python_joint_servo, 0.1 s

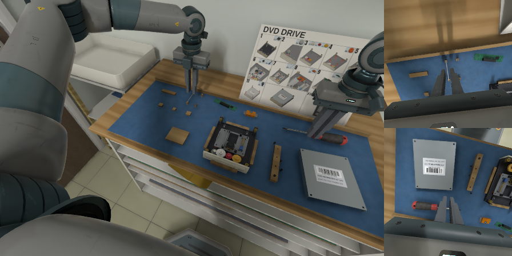R joints 111 38 -112 109 -77 77 62, 576 -195 94, 0 0 -100, -6 100 0, 9. L joints 105 38 -112 89 -78 78 47, 666 260 62, -1 0 -100, -1 -100 0, 15. Torso joints 590. Camera 127 31 511, 59 25 -77, 39 -92 0
right.servo_j([1.942, 0.672, -1.951, 1.894, -1.342, 1.349, 1.081])
right.gripper.move(0.009)
left.servo_j([1.835, 0.671, -1.950, 1.562, -1.356, 1.364, 0.820])
left.gripper.move(0.015)
torso.move(0.590)

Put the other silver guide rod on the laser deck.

right.gripper.move(0.010)
left.servo_j([1.822, 0.671, -1.967, 1.559, -1.372, 1.337, 0.818])
